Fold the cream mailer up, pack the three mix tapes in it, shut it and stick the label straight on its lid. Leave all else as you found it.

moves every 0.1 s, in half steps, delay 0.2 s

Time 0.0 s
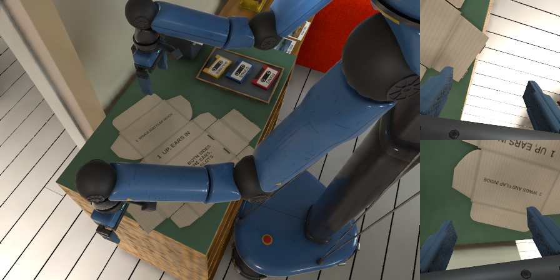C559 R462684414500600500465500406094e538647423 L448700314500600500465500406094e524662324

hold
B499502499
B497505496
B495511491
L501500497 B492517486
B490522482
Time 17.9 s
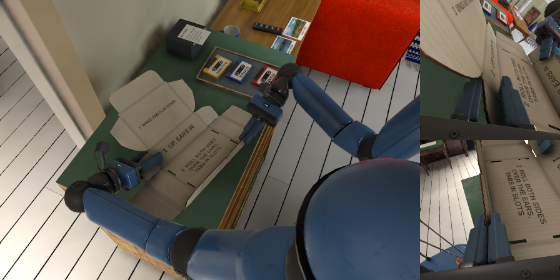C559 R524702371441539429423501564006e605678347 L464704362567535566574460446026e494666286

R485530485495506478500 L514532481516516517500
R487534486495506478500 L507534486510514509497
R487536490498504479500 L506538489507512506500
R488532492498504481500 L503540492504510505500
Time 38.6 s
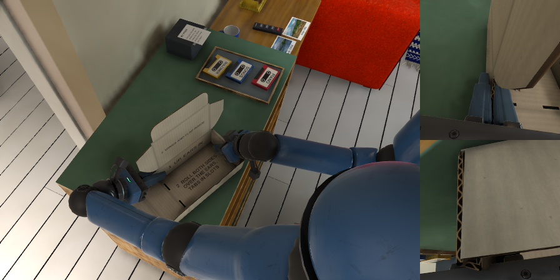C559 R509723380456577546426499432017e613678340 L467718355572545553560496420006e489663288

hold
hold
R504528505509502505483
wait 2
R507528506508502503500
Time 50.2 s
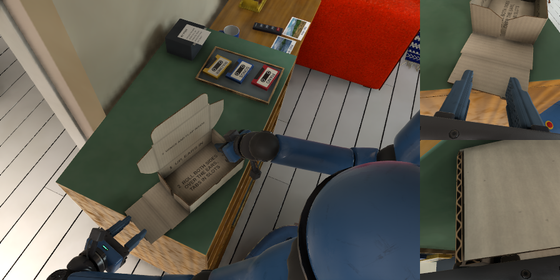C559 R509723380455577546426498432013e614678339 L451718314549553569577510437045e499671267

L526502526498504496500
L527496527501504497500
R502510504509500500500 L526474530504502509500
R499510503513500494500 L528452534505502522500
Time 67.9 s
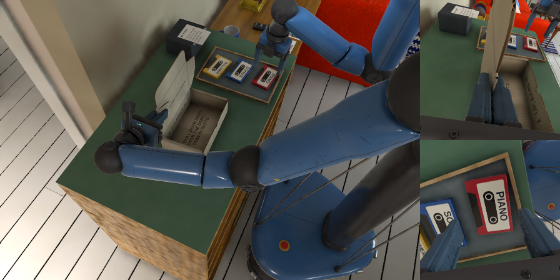C559 R552711451496600502584505446076e624678418 L469688388542537583589498455007e523660329

R497560503496498491500
R499562503
R500548500499500498500
R500526500
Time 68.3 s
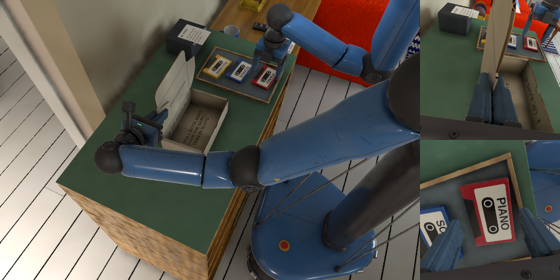C559 R552719451500600500584500446076e623678419 L469688388542537583590498455007e523660329

hold
hold
R500502500501500502497
hold
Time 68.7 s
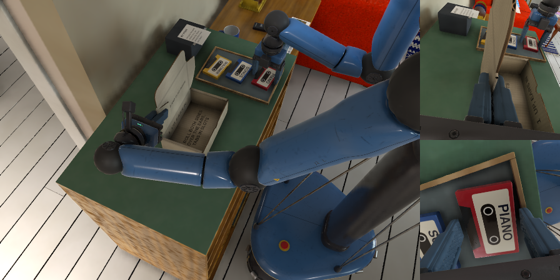C559 R552724451500600500584500446076e623678419 L469688388542537583590498455007e523660329

hold
R500502500500500500497
hold
R500502500501500502497
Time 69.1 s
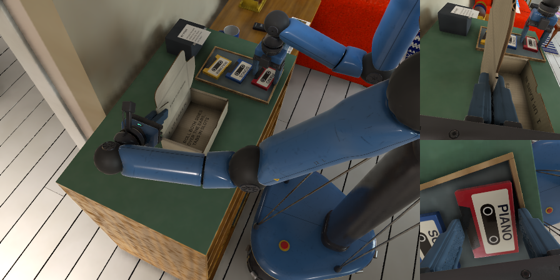C559 R552724451500600500584500446070e623678419 L469688388542537583589498455007e523660329

hold
R500502500500500500497
hold
R500502500501500502497
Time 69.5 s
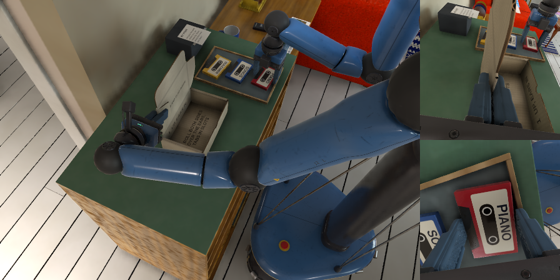C559 R552724451500600500584500446064e623678419 L469688388542537583589498455007e523660329

hold
R500502500500500500497
hold
R500502500501500502497
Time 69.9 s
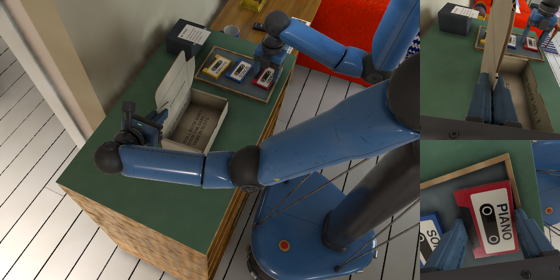C559 R552724451500600500584500446063e623678418 L469688388542537583589498455007e523660329

hold
hold
R498466501
R488434497501500502500
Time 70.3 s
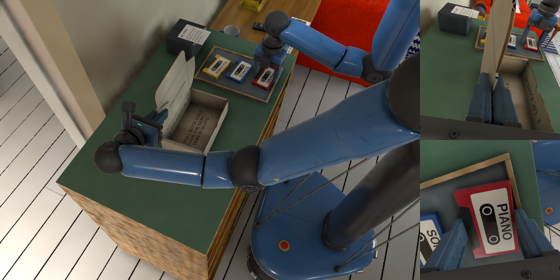C559 R552724451500600500584500446063e624678418 L469688388542537583589498455007e523660329

R451434487501496508500
R414450476503492512500
R394464472502490510500
R387472471501488508500
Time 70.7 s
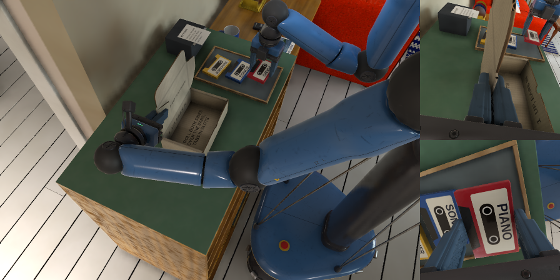C559 R545712449496600501585504448063e619678421 L469688388542537583590498455007e523660329

R388476468500488504500
R392478462501490502500
R405484443499492498500
R424492420496494495500
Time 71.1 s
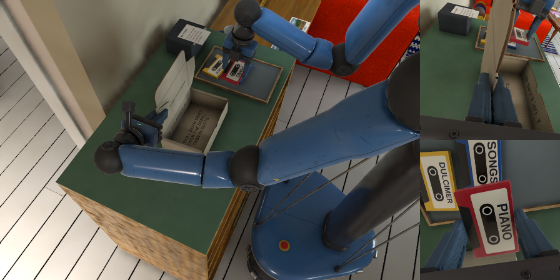C559 R520706442492600502589508456063e601677425 L469688388542537583589497455007e523660329

R440498402497496493500
R449502393499496492500
R454504389499498494500
R456504393499498494500
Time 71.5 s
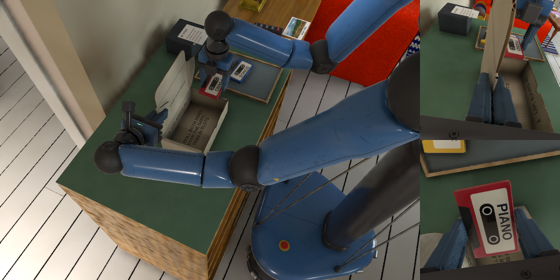C559 R503705424497600500591503460063e583672423 L469688389542537583589498455007e523660329

R464504413
R475502441
R487502471
hold
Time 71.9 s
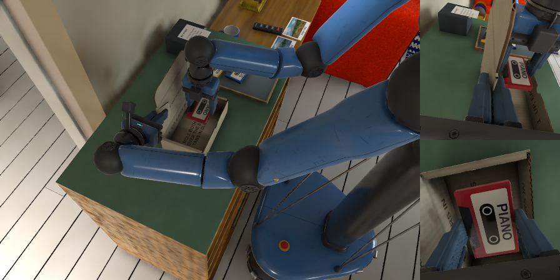C559 R495706403501600501592500461063e572666415 L469688388542537583589498455007e523660329

R503500501
hold
hold
hold
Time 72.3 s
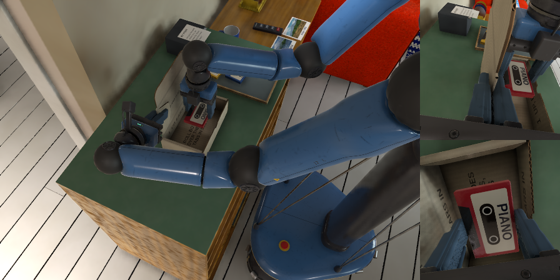C559 R494706401500600500592500461063e570665414 L469688388542537583590498455007e523660329

R500528500
R498556501
R499566503
R499562503
R500550500
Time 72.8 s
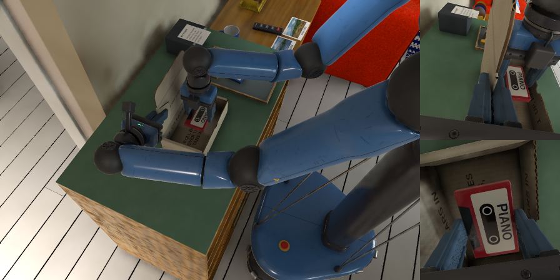C559 R493712401500600500592500461063e571666414 L469688388542537583589498455007e523660329

R500536500499500503513
R500518500
R502504499500500500500
R502504499
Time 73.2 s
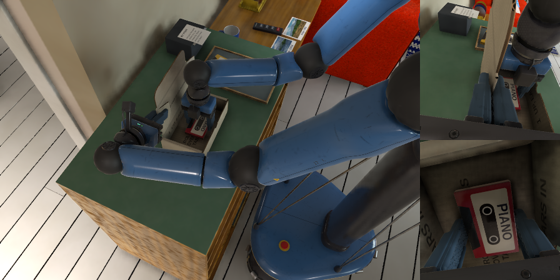C559 R493724401500600500592500461063e572666414 L469688388542537583589498455007e523660329

hold
hold
hold
hold
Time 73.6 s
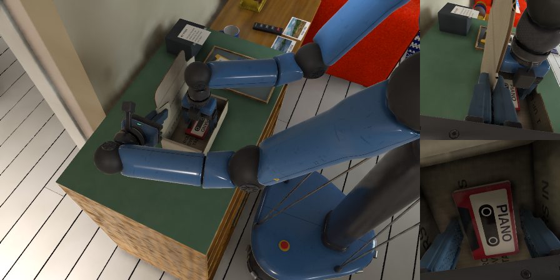C559 R493724401500600500592500461076e572666414 L469688388542537583589498455007e523660329

R501444502
R503394507
R516398537501500502500
R530428570499500503500
R542462597499500507500
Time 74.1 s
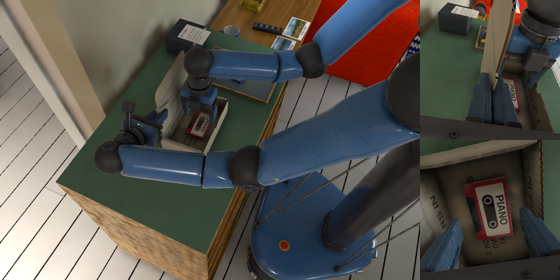C559 R494710402499600500592501461076e572666414 L469688388542537583589498455007e523660329

R547486615500500511500
R548496621502500510500
R544496621505502507500
R530496624503508503500
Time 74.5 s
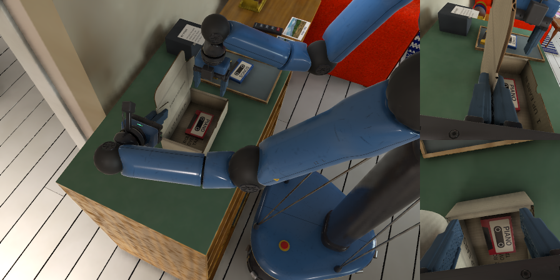C559 R503703424493600499592506461076e581671422 L469688388542537583589498455007e523660329

R515496626502516499500
R508504625501520493500
R504516616500520489500
R502534575497518488500
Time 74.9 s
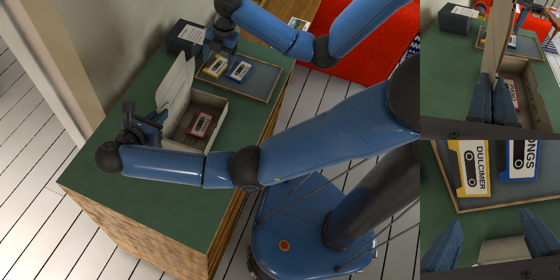C559 R509702451491600501588508454076e586673429 L469688388542537583590498456007e523660329

R502548530498512490500
R502534506499506494500
R500510500
hold
